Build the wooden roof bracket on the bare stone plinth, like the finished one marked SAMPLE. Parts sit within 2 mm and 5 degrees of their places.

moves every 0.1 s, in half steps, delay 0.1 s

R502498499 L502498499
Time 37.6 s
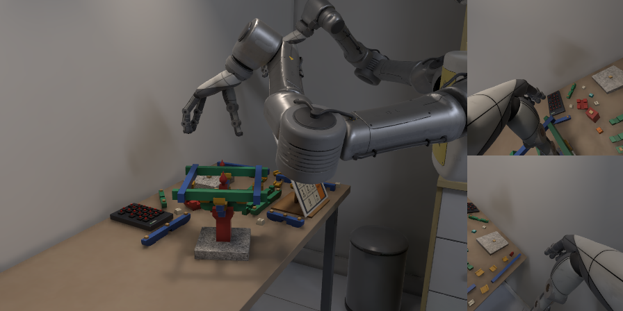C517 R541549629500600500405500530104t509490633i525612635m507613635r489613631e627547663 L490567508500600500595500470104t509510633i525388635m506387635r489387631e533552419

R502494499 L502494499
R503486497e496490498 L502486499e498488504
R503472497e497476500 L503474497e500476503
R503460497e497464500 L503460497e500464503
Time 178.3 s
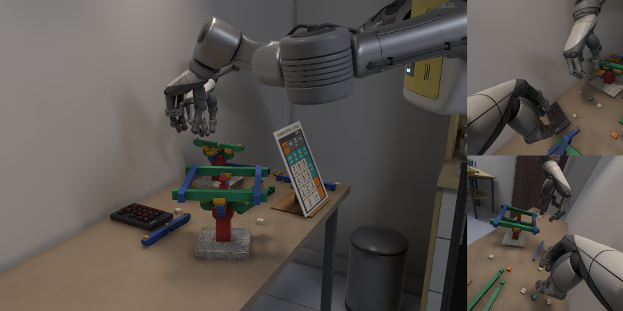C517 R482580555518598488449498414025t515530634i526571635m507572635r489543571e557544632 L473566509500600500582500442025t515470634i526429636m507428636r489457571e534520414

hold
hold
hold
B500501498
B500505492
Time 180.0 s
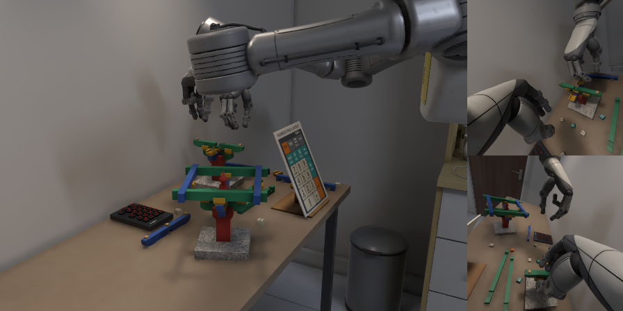C517 R509581585510598481416498445025t515530634i526571635m507572635r489543571e613545620 L481566549501600500548500412025t515470634i526429636m507428636r489457571e491520439

B503547419
B503546419
B502544421
B501542425
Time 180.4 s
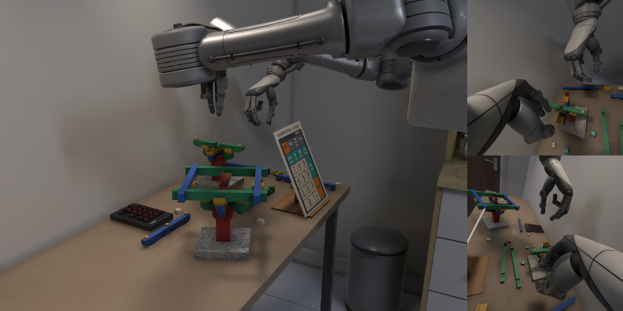C517 R525581595506598479407498464025t515530634i526571635m507572635r489543571e632545609 L490566565501600500528500404025t515470634i526429636m507428636r489457571e478520453

B501541429
L503498497501500502500 B502538434
B502534440
B501530447
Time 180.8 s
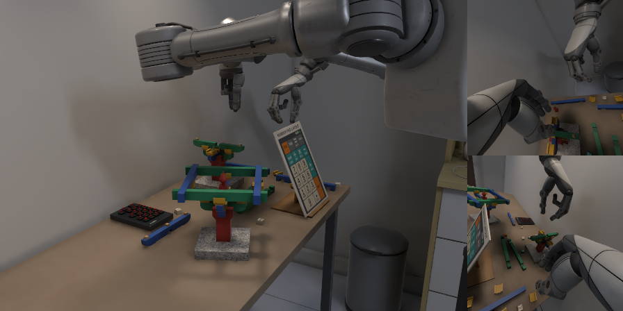C517 R546581601501598479401498488025t515530634i526571635m507572635r489543571e654545587 L504566580500600500504500400025t515470634i526429636m507428636r489457571e465521476

B500525455
B500520463
B500516472
B500511481
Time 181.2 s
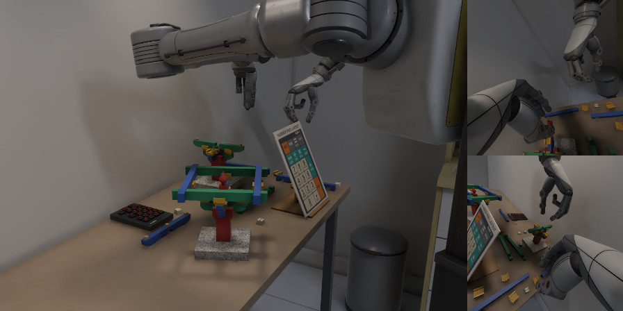C517 R556581602498598479400498499025t515530634i526571635m507572635r489543571e661545578 L513566586500600500492500400025t515470634i526429636m507428636r489457571e462521486

B500506490
hold
hold
hold
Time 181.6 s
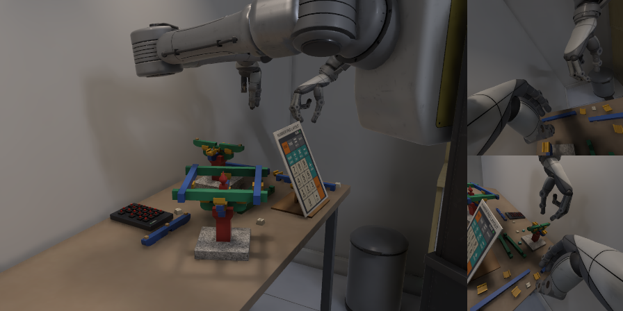C517 R559581602497598479400498503025t515530634i526571635m507572635r489543571e663545574 L515566588500600500489500401025t515470634i526429636m507428636r489457571e461521490

hold
hold
L498494494500502500500
L486478480500510500500t499503500i500497500m500497500
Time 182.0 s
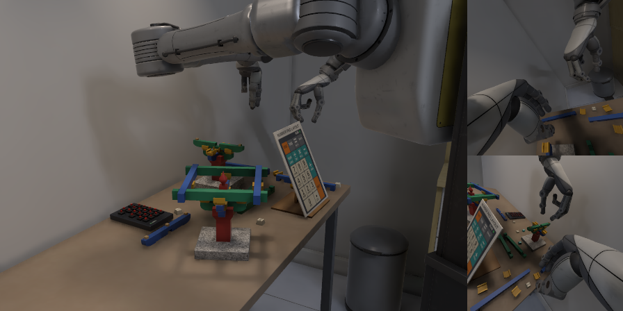C517 R559581602497598479400498503025t515530634i526571635m507572635r489543571e663545574 L516566588500600500489500401025t515470634i526429636m507428636r489457571e461521489

L474462462500518500500i500496500
L457468442500528500500m500497500
L444486427500534500500
L439500420500538497500t500501500
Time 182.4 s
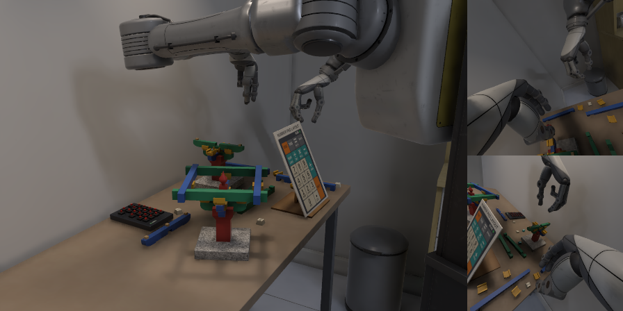C517 R559581602497598479400498503025t515530634i526571635m507572635r489543571e663545574 L509560579499600500473500404031t515473634i526425636m507425636r489457571e453514477

L441506422499538498500
L444508427499538498500
L448508431499538498500
L450506433500538500500
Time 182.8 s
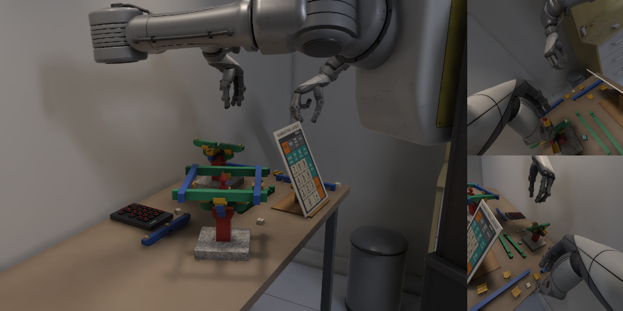C517 R559581602497598479400498503025t515530634i526571635m507572635r489543571e663545574 L496562563500600501447501415032t515473634i526425636m507425636r489457571e446510460

L450508433498538501500
L450508433497538500500
L451508434497540500500e493490464
L452506436499540498500e496492470
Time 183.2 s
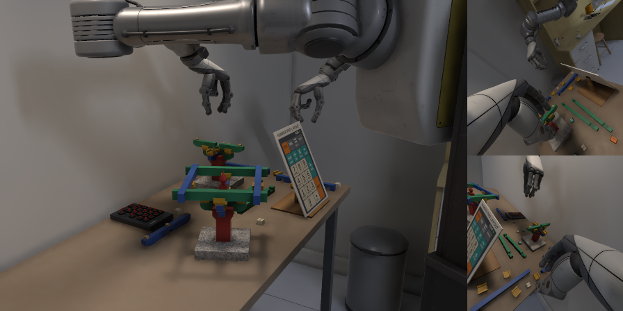C517 R559581602497598479400498503025t515530634i526571635m507572635r489543571e663545574 L485564549500600501425500433032t515474634i526425636m507425636r489457571e443507448

L452506436499538498500e496494470
L452508436498538501500
L452508436498538501500
L452508436497538500500
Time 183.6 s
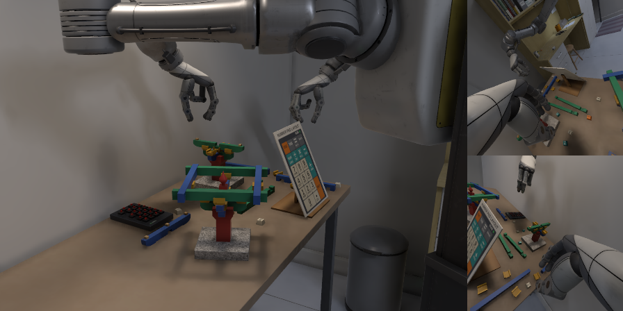C517 R559581602498598479400498503025t515530634i526571635m507572635r489543571e663545574 L475566536500600501410500457032t515474634i526425636m507425636r489457571e442506440

L451508434497538500500
L452508433497540500500
L451508434498538501500
L450508433498538501500
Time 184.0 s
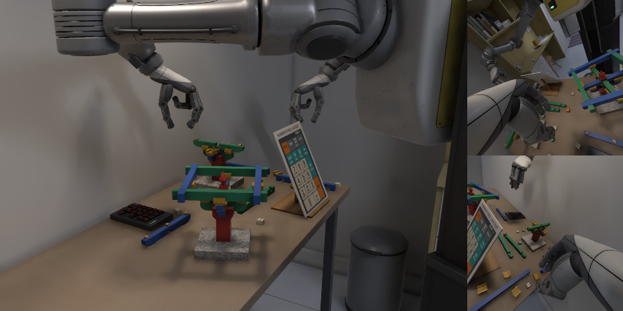C517 R559581602498598479400498503025t515530634i526571635m507572635r489543571e663545574 L464568522500600501401500485032t515474634i526425636m507425636r489457571e442506435

L450508430497538500500
L449514428497538500500e499496486
L451522429498538501500
L458542431498540501500
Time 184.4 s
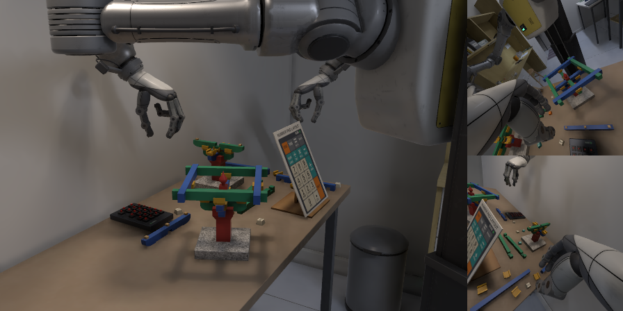C517 R559581602498598479400498503025t515530634i526571635m507572635r489543571e663545574 L455570509501600501400501509032t515474634i526425636m507425636r489457571e442505431

L471562436498538501500
L490584454498532501500
L510598471498524501500
L523604484498514501500e503550516
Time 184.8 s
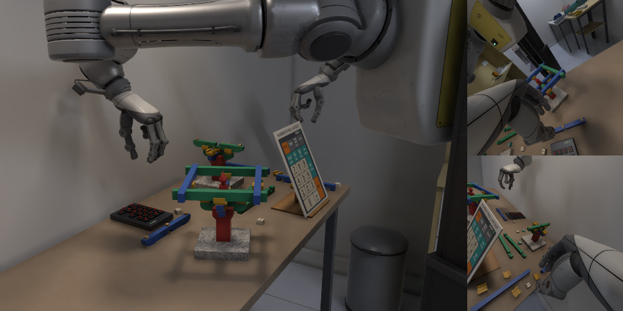C517 R559581602498598479400498503025t515530634i526571635m507572635r489543571e663545574 L448586496501600500407501537032t515474634i526425636m507425636r489457571e443512428

L529604489
L528602490
L526596491
L522576492
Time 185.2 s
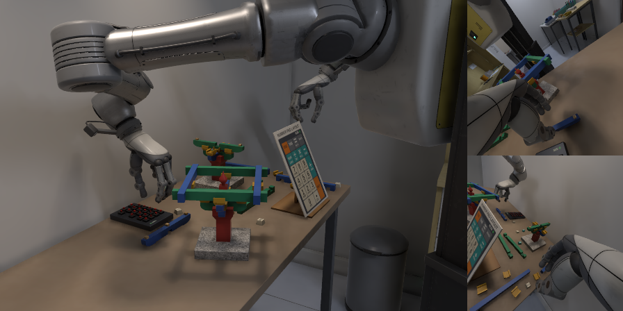C517 R559581602498598479400498503025t515530634i526571635m507572635r489543571e663545574 L453609494501600500409501541032t515474634i526425636m507425636r489457571e444523431

L516554494
L509528495
hold
hold
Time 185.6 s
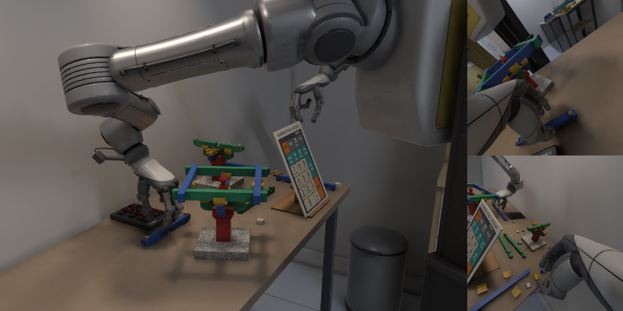C517 R559581602498598479400498503025t515530634i526571635m507572635r489543571e663545574 L456619493501600500409501541032t515474634i526425636m507425636r489457571e445528431

hold
hold
hold
L504498502
hold
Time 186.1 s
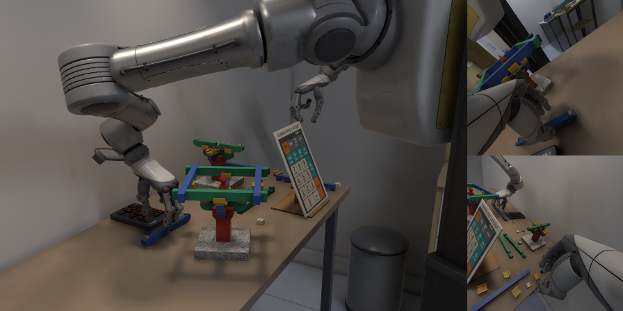C517 R559581602498598479400498503025t515530634i526571635m507572635r489543571e663545574 L456619493500600500409500541032t515474634i526425636m507425636r489457571e445528431

L504496502
L503496500
hold
hold
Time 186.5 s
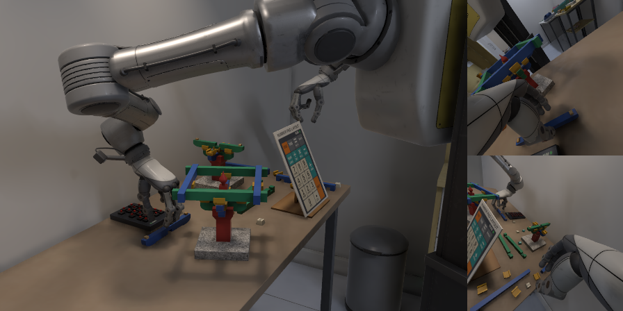C517 R559581602498598479400498503025t515530634i526571635m507572635r489543571e663545574 L456619493500600500409500541032t515474634i526425636m507425636r489457571e445528431

L502514499t501496500i500505500m500504500
L503528500t501494500i500506500m500506500
L503528500i500506500
L500522500t501495500i500507500m500506500
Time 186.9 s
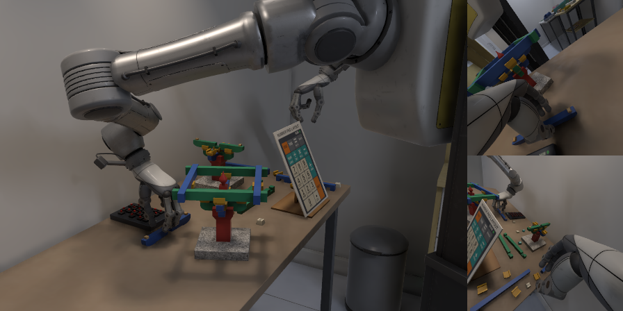C517 R559581602498598479400498503025t515530634i526571635m507572635r489543571e663545574 L456623493501600500409501541024t515469634i526430636m507429636r489457571e445530432

L502512499t501496500i500506500m500506500
Lt501496500i500507500m500506500
Lt501496500i500507500m500506500
Lt500500499i500507500m500501500
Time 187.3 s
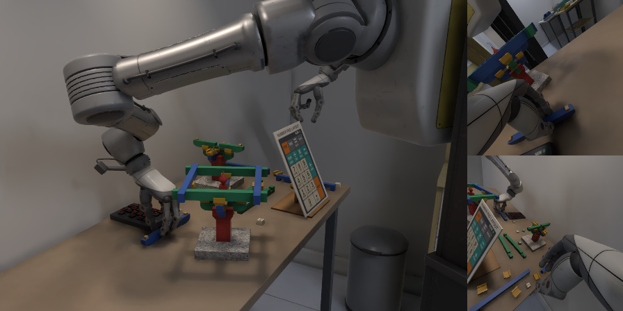C517 R559581602498598479400498503025t515530634i526571635m507572635r489543571e663545574 L456625493500600500409500541012t516465635i526438636m507436636r489457571e446532433

Lt500498499i499503499m500502499
Lt501492498i498503498m499504498r500500499
Lt502485496i498504497m499506497r500500497
Lt502483495i499506497m499507497
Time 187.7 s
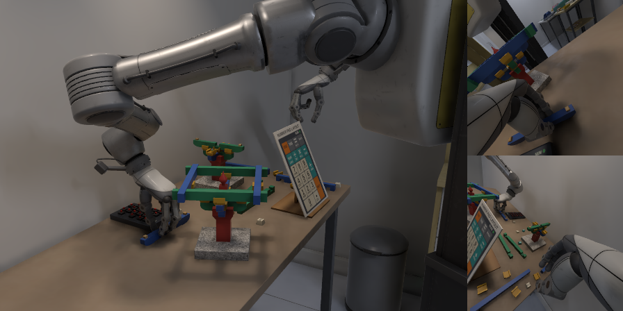C517 R559581602498598479400498503025t515530634i526571635m507572635r489543571e663545574 L456625493500600500409500541011t516465634i526439636m507437635r489457571e446532433

R502498496t500498500i500503500m500502500 L502494499t501485495i499508497r500500497
R496498483500506500500t499494500i500506500m500505500 L498468501t501486496r500500497e495480504
R488504466500512500500t499491500i500509500m500509500 L493436504t501486496r500500497e490458500
R485532453500516500500 L485410504t501486496r500500497e489450493
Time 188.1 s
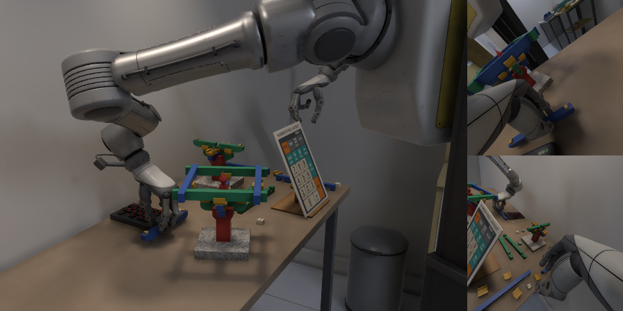C517 R557581599497598479400498507036t514525634i526577635m507577635r489543571e663546573 L455619494500600500409500541009t516464634i526439635m506438635r489457566e445527432

R484562446497522500500 L483400504t501486496r500499497e491452492
R480578444497526500500 L484402508500492500500t501486496r500499497e492454494
R479582447498528501500 L485414513500482500500t501486496r500499497e493456495
R481582448500528500500 L491432518499472498500t501486496r500499498e496468495
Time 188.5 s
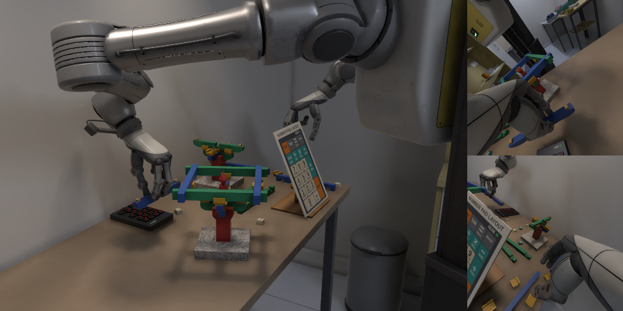C517 R553595589494597478403499523044t514521634i526580635m507581635r489543571e664555568 L452601495500600500407499537009t516464634i526439635m506438635r489456563e443519430

R484584449499528498500 L501444523499466498500t501486496r500499498
R484582456498526501500 L506456529500464500500t501486496r500499499
R488580463498522501500 L510462534500462500500t500486496r500498499
R494566474500514500500 L515468537502462499500t500486496
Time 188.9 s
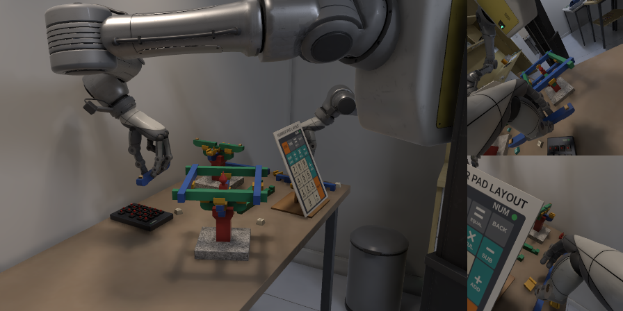C517 R549613579490597478409500542044t514521634i526581635m507581635r489543571e663571557 L451590501500600500401500513009t516464634i526439635m506438635r489455561e443512428

R499548486502508499500 L518472540502462499500t500486496
R502526496 L519478539503462500500t500486496
L519482539503464500500t500486495
L519484536500464500500t500486495
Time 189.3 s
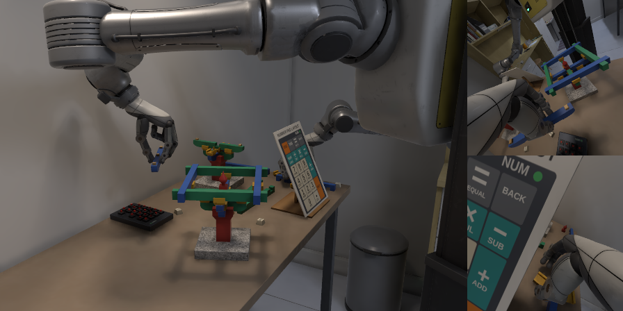C517 R548622576489597479412500547044t514521634i526581635m507581635r489543571e661578550 L455585510500600500401500484009t516464634i526439635m506438635r489453560e443510427

L521486537500462500500t500486495
L521488537503462500500t500486496
R502498499 L521488537503462500500t500486496e500492503
L519488536503464500500t500486496e499490506
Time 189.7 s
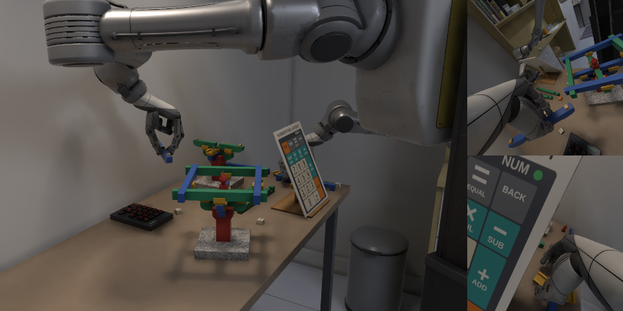C517 R548621576489597479412500547044t514521634i526581635m507581635r489543571e661578550 L459582519500600500411500454009t516464634i526439635m506438635r489453560e443508427

L521488535501464502500t500486496
L521488535501462502500t500486496
L519488536503462500500t500486496
L519488536503462500500t500486496
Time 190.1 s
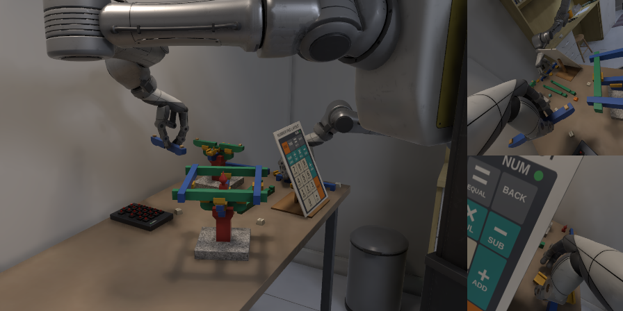C517 R548621576489597479412500547044t514521634i526581635m507581635r489543571e661578550 L462580526500600500425500434009t516464634i526439635m506438635r489453560e442507427

L521490535501464502500t499486496
L520490533501464502500t499486496
L520490533501462502500t499486495
L521488535501462502500t499486495
